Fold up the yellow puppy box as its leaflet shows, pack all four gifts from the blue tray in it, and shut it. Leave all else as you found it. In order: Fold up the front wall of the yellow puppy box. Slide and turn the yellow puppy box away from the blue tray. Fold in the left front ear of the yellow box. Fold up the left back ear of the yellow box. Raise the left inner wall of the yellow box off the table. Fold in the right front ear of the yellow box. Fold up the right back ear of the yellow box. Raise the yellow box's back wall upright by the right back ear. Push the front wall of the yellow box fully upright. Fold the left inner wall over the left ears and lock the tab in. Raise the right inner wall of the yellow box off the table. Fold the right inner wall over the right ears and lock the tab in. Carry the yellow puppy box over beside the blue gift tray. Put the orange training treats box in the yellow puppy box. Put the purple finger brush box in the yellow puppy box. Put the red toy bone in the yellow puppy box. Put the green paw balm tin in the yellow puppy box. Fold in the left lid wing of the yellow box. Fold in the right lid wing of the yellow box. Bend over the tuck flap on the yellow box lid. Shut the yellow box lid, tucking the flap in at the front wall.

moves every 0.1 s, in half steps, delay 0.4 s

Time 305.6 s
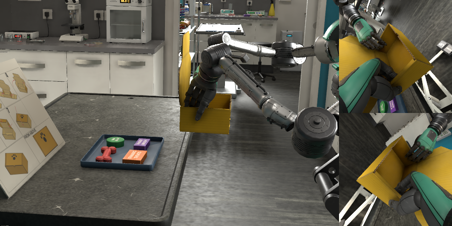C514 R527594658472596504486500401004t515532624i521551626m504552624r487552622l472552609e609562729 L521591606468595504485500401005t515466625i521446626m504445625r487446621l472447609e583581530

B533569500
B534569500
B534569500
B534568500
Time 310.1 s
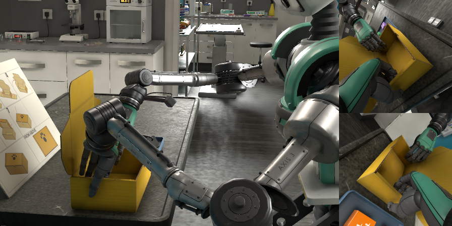C514 R465611561472596504487500401025t515526625i521567625m504566626r488567622l472568610e547568632 L461607509468595504487500401025t515473625i521433626m504434626r488433621l472431609e528587430

R531466559498514498500t500485500i500514500m500515500r500513500l500514500e549476541 L508476449502472482500
R518486534496526496500t500487500i500512500m500512500r500513500e535482526 L508480447502470482500
R508500515495534495500 L508482445502472482500
R503502512493538495500i500503500l500502499 L505482443504472481500
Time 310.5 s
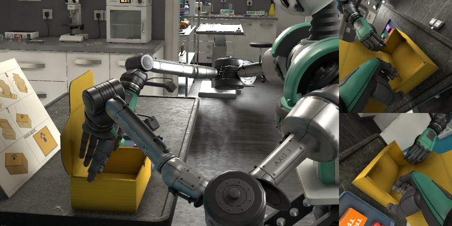C514 R467597565472596504487500401036t515521625i521573626m504573626r488573622l473576610e550563636 L461595506471596503491500400041t515481625i521425626m504425626r488424621l472423609e526582429

R503502512493540495500 L505482443504472479500
R505502509493538495500 L508480447502472480500
R505502511493538495500 L508480447502472482500
R503502512493538495500 L508482449502474484500
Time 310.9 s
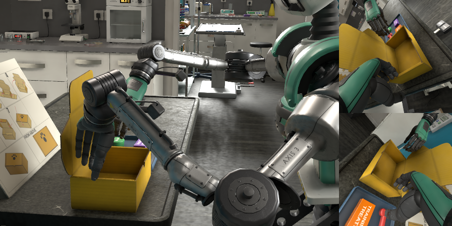C514 R471594572475597506470498405064t515507625i521586626m504587626r488588622l472588610e556560640 L463592495483599500511502401041t515481625i521425625m504425626r488424621l472422609e529580423

R503502512493538495500 L504488465501482488500
R503502510494538497500
R503502512496540496500
R503502512495540495500 L500500502
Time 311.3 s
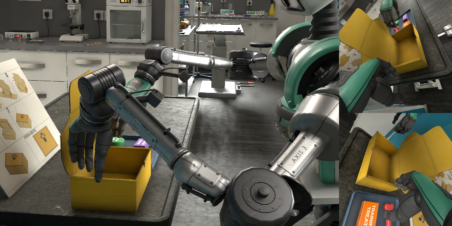C514 R472595574479598507448495415066t515506625i521587626m504587626r488588622l473586610e559560642 L465588486495600500528501404041t515481625i521425625m504425626r488424621l472422609e532578419

R505502511493538495500
R505502511493538495500
R503502512494538497500
R503502512493538495500
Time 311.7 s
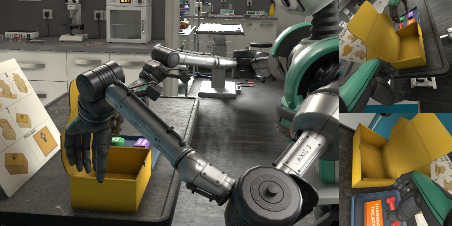C514 R473595576485599508425494435066t515506625i521587626m504587626r488588622l473586610e561559643 L465587482500600500536500407041t515481625i521425625m504425626r488424621l472422609e533577417

R503502512493538495500
R503502512493538495500
R505502511496538496500
R505502511496538496500e492496497
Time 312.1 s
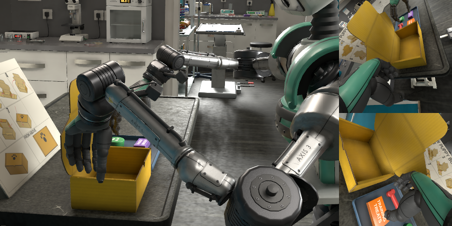C514 R474596578490599507411494454066t515506625i521587626m504587626r488588622l473586610e562560643 L465587482500600500536500407041t515481625i521425625m504425626r488424621l472422609e533577417

R505502511493538495500
R503500512493538495500
R503502512493538495500
R503502512496536496500
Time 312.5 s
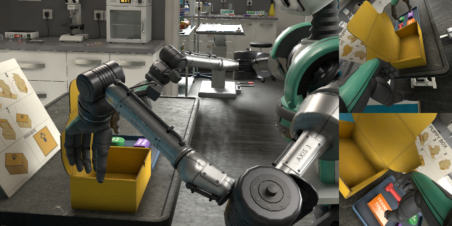C514 R475596581495600505402496482066t515506625i521587626m504587626r488588622l473586610e562560643 L465587482500600500536500407041t515481625i521425625m504425626r488424621l472422609e533577417

R503502508498524496500
hold
hold
R500500500500500500500
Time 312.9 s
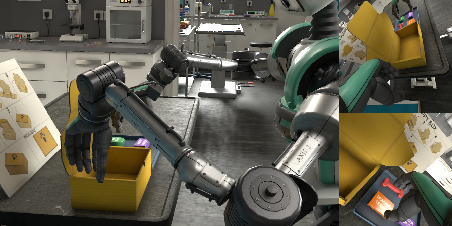C514 R476597583499600501400499509066t515506625i521587626m504587626r488588622l473586610e560561642 L465587482500600500536500407041t515481625i521425625m504425626r488424621l472422609e533577417

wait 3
R502498500
R504496500
R504496498 L502498500
hold
